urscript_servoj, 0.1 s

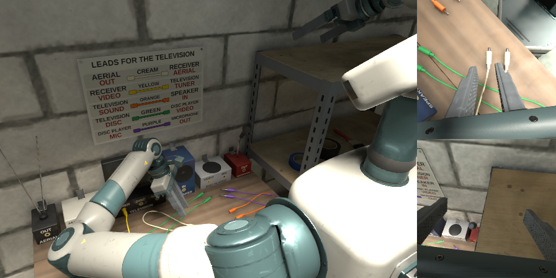R joints 3 126 33 120 105 -53 -127, 551 -330 621, 79 14 -59, 7 -99 -14, 128. L joints 55 34 -56 99 -94 96 -68, 547 126 83, -24 -34 -91, -82 57 0, 29. Torso joints 811. Base. Camera -127 425 817, 74 -43 -52, -48 -87 3
servoj([0.0456, 2.1923, 0.5712, 2.0970, 1.8313, -0.9254, -2.2225]) # right
rq_move(0) # right
servoj([0.9532, 0.5983, -0.9788, 1.7311, -1.6385, 1.6816, -1.1866]) # left
rq_move(197) # left
set_torso([0.811])
set_base([0.000, 0.000, 0.0000])

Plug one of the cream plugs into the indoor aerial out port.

servoj([0.9619, 0.5553, -1.0206, 1.6757, -1.6325, 1.7157, -1.3440]) # left
set_base([0.000, 0.000, 0.0002])
